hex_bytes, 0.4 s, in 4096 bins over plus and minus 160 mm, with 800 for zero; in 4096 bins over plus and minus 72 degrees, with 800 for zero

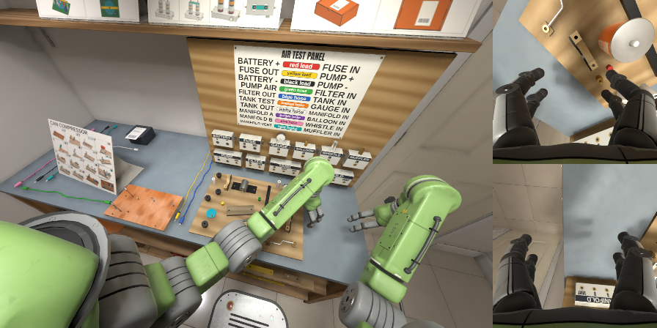R 452 599 241, 8 99 9, -99 6 15, 126, tips 18 -74 147, 18 74 147, -18 74 147, -18 -74 147. L 224 641 319, 5 100 -2, -55 4 84, 93, tips 18 55 147, 18 -55 147, -18 -55 147, -18 54 147. Base. Camera 748, 0 74 67, 100 0 0

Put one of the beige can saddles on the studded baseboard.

8008008008008008000008008008008008008008008008008008008008907D083F82B7C1B1039F800800800800800800800800800800800800800800800
